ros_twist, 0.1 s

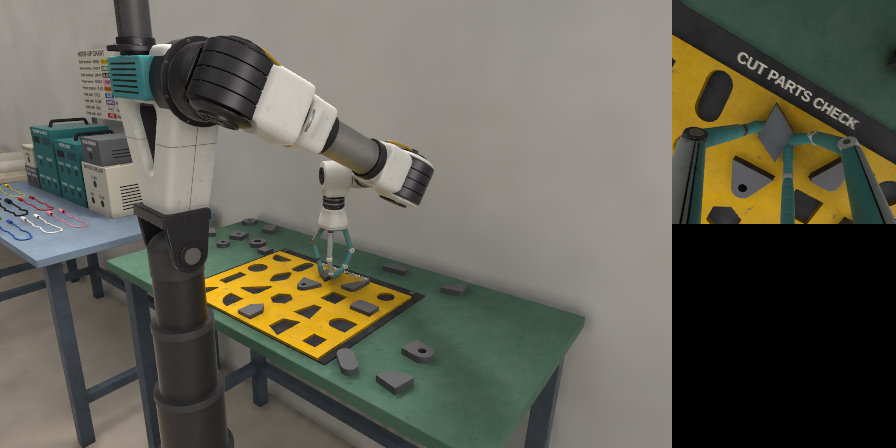R 489 78 19, 0 3 -100, 10 -99 -3, 27, tips 0 -37 198, 5 10 195, -5 10 195. Base. Camera -358 -816 572, 66 68 -31, 72 -69 0

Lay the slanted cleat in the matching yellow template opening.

twist: {linear: {x: 0.007, y: -0.001, z: 0.011}, angular: {x: 0.00, y: 0.00, z: 0.00}}
gripper: {position: 0.013}
thumb: {thumb_x: 0.000, thumb_y: -0.110, thumb_z: 0.010}
index: {index_x: 0.060, index_y: 0.080, index_z: 0.030}
middle: {middle_x: -0.060, middle_y: 0.070, middle_z: 0.030}
cmd_vel: {linear: {x: 0.000, y: 0.000}, angular: {z: 0.00}}
